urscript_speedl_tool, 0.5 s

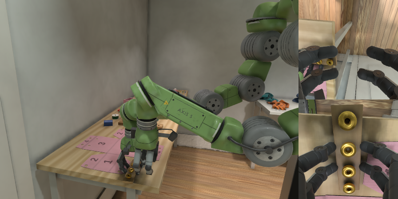R -59 475 692, 1 100 0, -98 1 18, 34, tips 18 -25 146, 18 25 146, -18 25 146, -18 -25 146. L 1 361 545, 2 99 15, -21 15 -97, 38, tips 18 32 132, 18 -22 131, -18 -22 131, -18 22 131. Base. Camera 487, 1 25 97, 100 -2 0

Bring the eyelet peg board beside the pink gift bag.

speedl(in_tool([-0.001, 0.000, 0.002, -0.01, 0.01, 0.00]), a=5) # right
rq_move(216) # right
set_thumb([0.000, 0.000, 0.000]) # right
set_index([0.000, 0.000, 0.000]) # right
set_middle([0.000, 0.000, 0.000]) # right
set_ring([0.000, 0.000, 0.000]) # right
speedl(in_tool([0.000, 0.001, 0.002, 0.00, 0.01, -0.01]), a=5) # left
rq_move(215) # left
set_thumb([0.000, -0.019, 0.001]) # left
set_index([0.000, 0.001, 0.001]) # left
set_middle([0.000, 0.001, 0.001]) # left
set_ring([0.000, -0.001, 0.001]) # left
set_base([0.000, 0.000, 0.000])
